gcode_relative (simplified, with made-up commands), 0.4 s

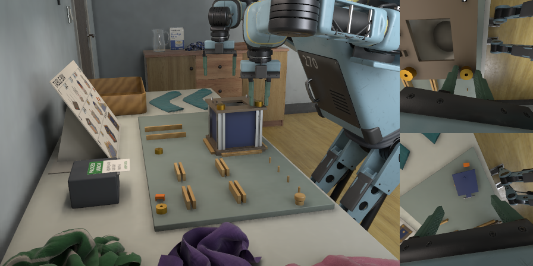R 355 -312 197, 1 0 -100, -96 29 0, 98. L 328 66 170, 0 0 -100, -97 25 0, 33. Base. Camera 705 1114 449, -17 -93 -32, -98 19 -2

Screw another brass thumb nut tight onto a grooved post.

T2 G91 G1 X0.1 Y-0.7 Z-0.1 A0.2 B0.3 C51.2 S32.7
